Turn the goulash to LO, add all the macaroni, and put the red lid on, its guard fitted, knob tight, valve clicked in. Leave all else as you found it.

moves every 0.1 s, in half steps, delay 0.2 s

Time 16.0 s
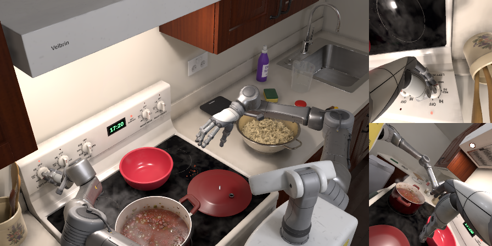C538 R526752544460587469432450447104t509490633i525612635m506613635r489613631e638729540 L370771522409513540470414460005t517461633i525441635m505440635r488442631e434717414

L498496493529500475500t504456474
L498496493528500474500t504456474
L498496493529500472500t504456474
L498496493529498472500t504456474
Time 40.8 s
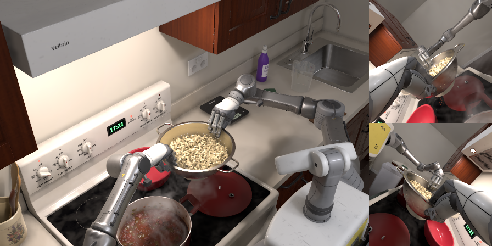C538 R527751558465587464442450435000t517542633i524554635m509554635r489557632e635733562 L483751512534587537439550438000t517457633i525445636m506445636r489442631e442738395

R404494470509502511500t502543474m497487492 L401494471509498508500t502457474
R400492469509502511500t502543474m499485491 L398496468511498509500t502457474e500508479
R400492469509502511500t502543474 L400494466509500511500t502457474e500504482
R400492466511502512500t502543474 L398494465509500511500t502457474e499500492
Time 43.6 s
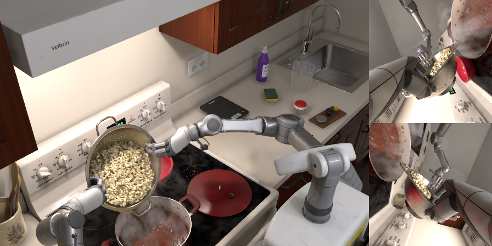C538 R469742525407531521473484405000t517542633i524555635m506555635r489556631e602747560 L425742480476531592406517469000t517457633i525445636m506445636r488442630e450756353

Rt500542475m499485491 Lt500458475
R510492495503500505500t500542475 L510492495505500504500t499458475
R515492492506500508500t500542475 L513492490509500508500t499458475
R519492487511498512500t500542475 L517492486512502510500t499458475
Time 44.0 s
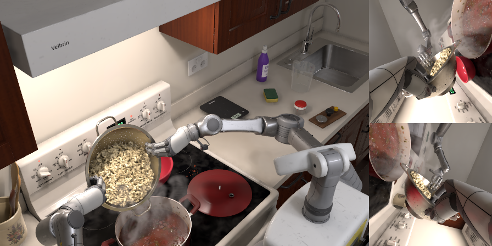C538 R469742525407530521473485405000t517542633i524555635m506555635r489556631e602747560 L425742479475530592406517469000t517457633i525445636m506445636r488442630e450756353

R520492483513498516500t500542475m500485490 L520492483514502515500t499458474
R523492480513500516500t500542475 L521492481515500516500t499458475e513524488
R524492481513500516500t500542475 L523492480515500516500t499458475e515524486
R524492481514500517500t500542475 L523492480515500516500t499458475e516528490
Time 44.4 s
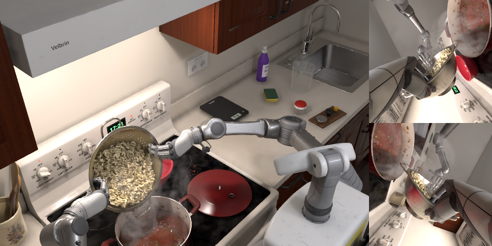C538 R472741522405520523475491404000t517542633i524555635m505555635r489556631e605749560 L428741476473519594405510471000t517457633i525445636m506445636r488442630e453761349

R524492481514500517500t499542475m500484490 L521492481515500516500t499458475i493527485e518532492
R524492481514500517500t499542475 L521494481515502516500t499458475e518532494
R524494481514500517500t499542475 L523494480517502517500t498458475r501508496e519534493
R523492480515500516500t499542476m499485491 L524494478518500516500t507454472i492530484m500516491r501504499e521536494
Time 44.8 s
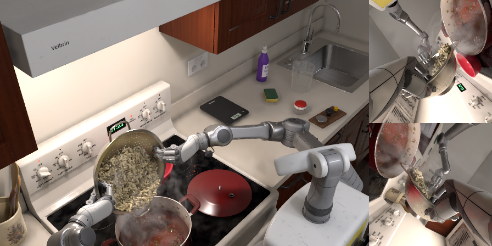C538 R477740517403504524476499403000t517542633i524555635m507555635r489556631e609752559 L432740472472504596404501472000t517457633i525445636m506445636r488442630e457766345

R524494478515500516500t499542476 L524494478517500514500t507454472e522536495
R527494478514500517500t499542476 L525494480515502516500t507455472e523536498
R528496477514500517500t499541476m500484490 L525498480515502516500t507455471r500506498e524538500
R525498477514500517500t499541476 L527500478515502516500t507454471e527540499
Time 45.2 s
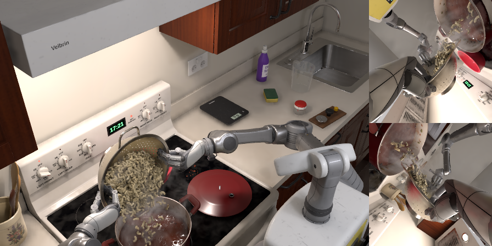C538 R480739514403492524475507403000t517543633i524555635m505555635r489556631e612755559 L436739468472492596404495471000t517457633i526444636m505445636r489442631e463773342

R525498477514498517500t499541476 L526500475515502516500t507455471e527538499
R528500474515498516500t498541476 L526502475515502516500t507455471e528540501
R528500474515500516500t498541476 L526502475514502517500t507455471e529540504
R526500475514500517500t498541476 L525502477514502517500t507455471r500506497e530540505
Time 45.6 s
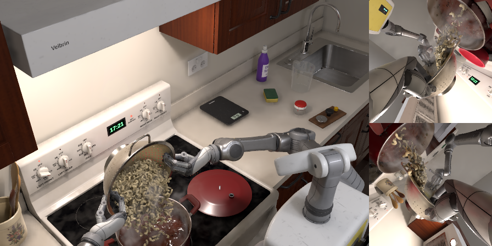C538 R486740509405477522474516405000t517543633i524556635m505555635r489556631e615763556 L442739463473477593406487469000t517457633i526444636m505445636r489442631e469781339

R526502475514500517500t498541476 L527504478515504516500t507455471e532538506
R526504475514500517500t498541476 L527506478515504516500t507455471
R526504475514500517500t498541476 L525508477514502517500t507454471e537546516
R526504475515500516500t498541476 L525508477514502517500t507454471e541556530
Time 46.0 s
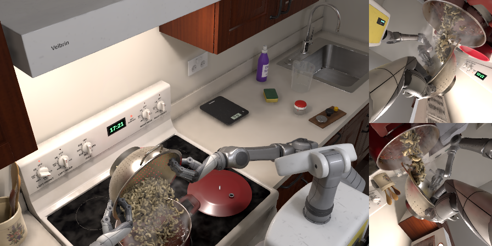C538 R490740504408465519472522407000t517543633i524555635m505555635r489556631e618775550 L447740458476465591407480468000t517457633i526444636m505445636r489442631e477789339

R526506475515498516500t498541476 L524508478515504516500t507454471e546560539
R524508478513498516500t498541476 L525508480514504515500t507454471e546558545
R524508478513500516500t497541476 L524510481513502516500t507454471e546554548
R523506480511500515500t497541476 L521510481511502515500t507454471e540544542
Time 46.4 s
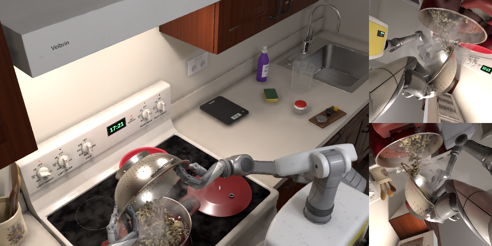C538 R495741499413453514469529409000t517543633i524555635m505555635r489556631e621790539 L452741453481452586410473465000t517457633i526444636m505445636r489442631e487801345

R520504483511498512500t497541476 L519508484511502512500t507454471e531532535
R513504488506498508500t497541476m500484489 L513504490506502508500t507454471e519518524
Rt497541476 Lt507454471r500505498
Rt497541476 Lt507454471
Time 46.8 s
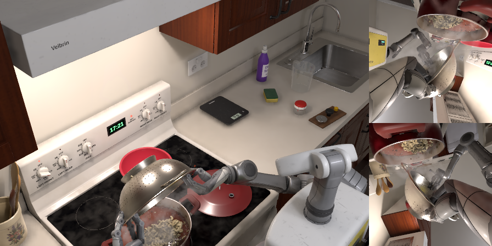C538 R499743496417445511467533412000t517543633i524555635m506555635r489556631e623799530 L455742450485444582413468462000t517457633i526444636m505445636r489442631e496809352

Rt497541476m499484490 L503500500t507454471
Rt497541476 Lt507454471
Rt497541476 Lt507454471
Rt497541476m498485491 Lt507454471
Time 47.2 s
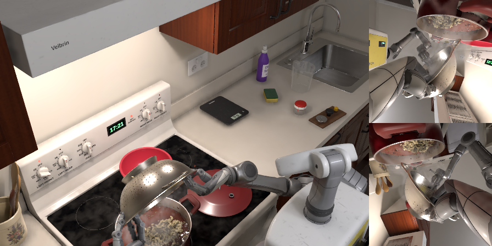C538 R499743496417445511466533412000t517543633i524555635m507555635r489556631e623800529 L455743450485444582413468463000t517457633i526444636m505445636r489442631e496809352

Rt497541476 Lt507454471
Rt497541476 Lt507454471
Rt497541476 Lt507454471
R498494506495498496500t497541476m499484490 L496496507495504496500t507454471
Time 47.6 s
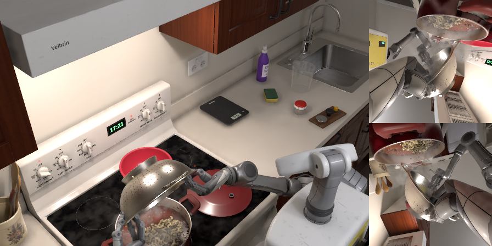C538 R499743496417445511466533412000t517543633i524555635m506555635r489556631e623800529 L455743450485444582413468463000t517457633i526444636m505445636r489442631e496809352

R488488514489498488500t497541476 L487492515488504490500t507454471
R478484523482498482500t497540476m499484490 L478486523480502483500t507454471
R470482529477498478500t497540476 L471482531477502478500t507454471
R468478531474498475500t497540477 L469480534474502475500t507454471
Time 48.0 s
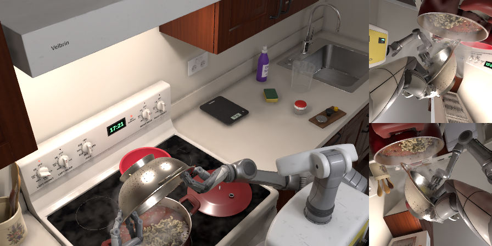C538 R496741499413453515469529409000t517543633i524555635m506555635r489556631e621791539 L452741453481452586410473465000t517457633i526444636m505445636r489442631e490806352

R467476532475498474500t497540477 L469480534472502474500t507454471
R467474532475498474500t497541476i495477487e473382562 L470478532472502474500t507454471e430442498
R468474531474500472500t497541476e473402543 L468478531472502474500t507454471e431438501
R468474531474500472500t497540476e471428525 L467480532474502472500t507454471e433436508
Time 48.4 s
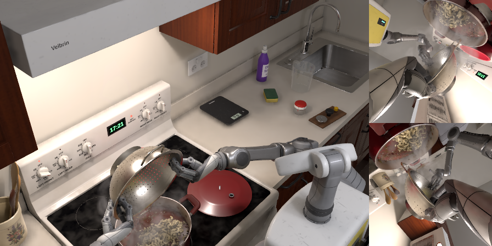C538 R487738508405476522474515405000t517543633i525555635m506555635r489556631e617764556 L443737462474476594406486470000t517457633i526444636m505445636r489442631e476795351

R468476531474500472500t497540477i494477488e470452514 L467480532475502474500t507454471e437436515
R468480531472500474500t497540477e469466508 L468482531474502475500t507454471
R470484529472500474500t497540477e468476504 L471484531472502474500t507454471
R472488529474498472500t497540477e467482501 L472490529474502472500t507454471
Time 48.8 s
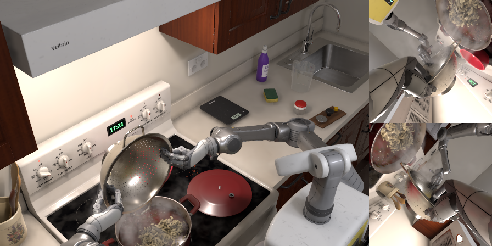C538 R479735515403501525475501403000t517543633i525555635m506555635r489556631e611750560 L435735470471500596404500471000t517457633i526444636m505445636r489442631e463781352

R474492528472498474500t497541476 L474494528474502472500t507454471
R475500526474500475500t497540476 L475500526474502472500t507454471
R477504527474502475500t497541476 L475504526474502472500t507454471
R477504527474502475500t497540477i494477487 L478506526472502474500t507454471
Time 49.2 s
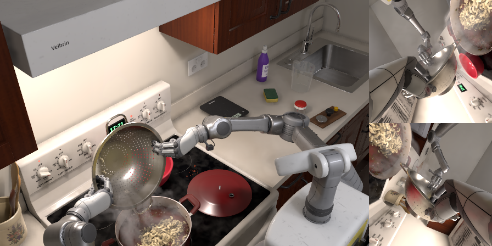C538 R473735521406526522475487404000t517543633i525555635m506555635r489556631e605744561 L428735476474524593406514470000t517457633i526445636m505445636r489442631e455769357

R478504526474500475500t497540477 L476506524472502474500t507454471
R478504526474500475500t497541476 L478506523474502472500t507454471
R478504526474500475500t497541476 L478506523474502472500t507454471
R478504526476500476500t497541476 L476504524475502474500t507454471
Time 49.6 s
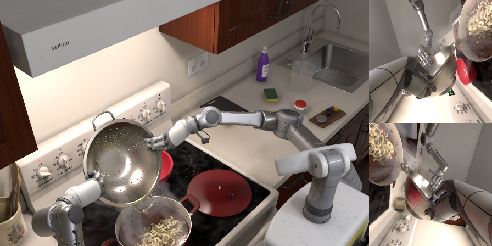C538 R468738526412545515471476407000t517542633i525555635m506555635r489556631e598741560 L423738481480544588409525467000t517457633i526445636m505445636r489442631e449760364

R478504526476502476500t497540477 L478504526475500474500t507454471
R488506526474502475500t497540477 L488506526474500472500t507454471
R501506527474500475500t497541477 L501508527474502472500t507454471
R528510532476502476500t497541476 L529510530475502474500t507454471e491478547
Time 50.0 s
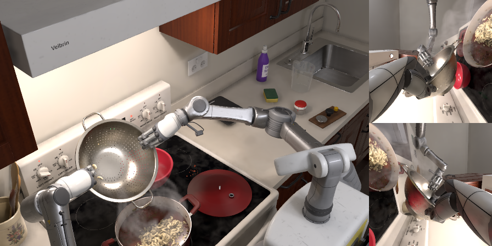C538 R463741532425566503464463414000t517542633i525555635m506555635r489556631e590738559 L419741487493565575416537460000t517457633i526445636m505445636r489442631e444752375

R560512538476502476500t497541476 L559510535475500474500t507454471e496488536
R584512540479500479500t497541476 L585510536478500476500t507454471e498498530
R598512539482500482500t497541477 L599512535483500480500t507454471e502508523
R603516536483502483500t497541477 L603514533484500481500t507454471e503512521
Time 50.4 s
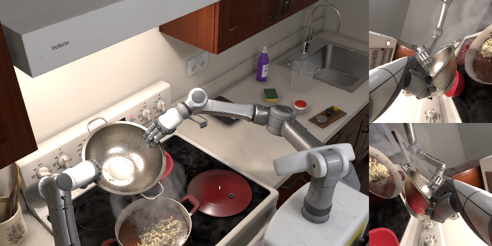C538 R476744540438578491457456421000t517542633i525555635m506555635r489556631e597736561 L432745494506578562424544452000t517457633i526445636m505445636r489442631e443749381

R602516535482502484500t497541477 L602514532487500481500t507454471e502512525
R599516535483500483500t497541476 L600514534487502481500t507454471e502508528
R599516535483500483500t497541476 L600516534484502481500t507454471
R600516534483500483500t497541476 L600514534484500481500t507454471
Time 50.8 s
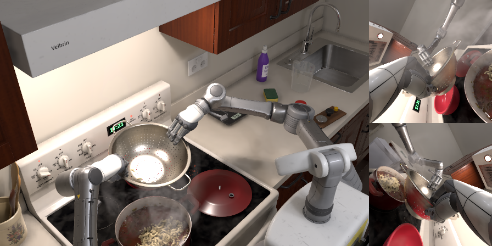C538 R496748546447583482452453426000t517542633i525555635m506555635r489556631e614737563 L451748501515583554429547448000t517457633i526445636m505445636r489442631e444751385

R602516535483500483500t497541476 L602514532486500480500t507454471
R600516534483500483500t497541476 L600512531486500480500t507454471
R596516532485500484500t497541476 L596512530487500481500t507454471
R586514529486500485500t497541476 L586512526487500484500t507454471
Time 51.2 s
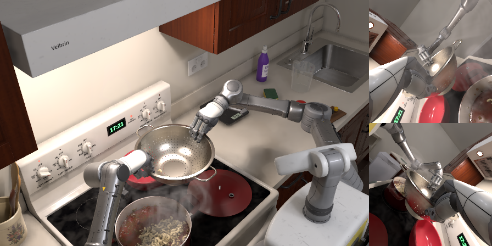C538 R520752554459586470445450433000t517542633i525555635m506555635r489556631e630736562 L476753509527587541436549440000t517457633i526445636m505445636r489442631e445752393

R571510522488500487500t497541476 L571510522490500487500t507454471
R545506512t497541476 L545504512495500490500t507454471e506506524
R517502502498502496500t497541476 Lt507454471e504504511
R503498497t497541476 L502496494t507454471i492529484
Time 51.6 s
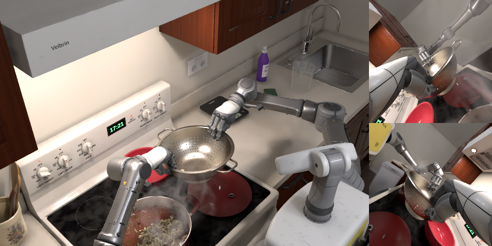C538 R533755559465586464441449437000t517542633i525555635m506555635r489556631e640735561 L489755514534587535439549437000t517457633i526445636m505445636r489442631e446753400

Rt497541476 Lt507454471
Rt497541477 Lt507454471
Rt497541477 Lt507454471
Rt497541476 Lt507454471 B500499500
